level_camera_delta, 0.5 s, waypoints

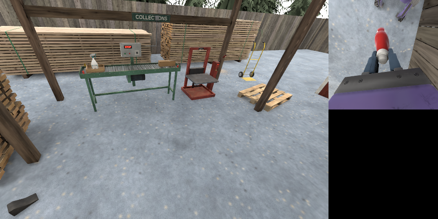R -484 881 -549, 1 100 1, 84 -1 54, 30. Base. Camera 1291, 3 58 81, 100 -6 0

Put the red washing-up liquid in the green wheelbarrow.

R500498501500500500495 B574504554
